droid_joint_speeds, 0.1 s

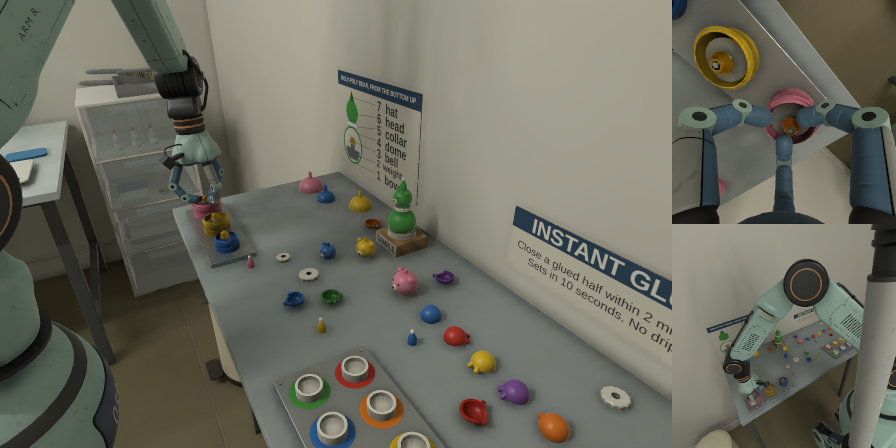R joints -54 35 102 -17 42 -38, 276 395 843, 2 -8 -100, -26 96 -8, 27, tips 0 -21 132, 19 11 133, -18 11 133. Torso joints 239. Base. Camera 145 -501 1239, 38 79 -47, 89 -45 -4

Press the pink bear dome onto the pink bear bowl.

[0.00, -0.01, 0.00, 0.00, 0.01, -0.01, 0.81, 0.000, 0.000, 0.000, 0.000, 0.000, 0.000, 0.000, 0.000, 0.000, 0.000, 0.000, 0.000, 0.00]
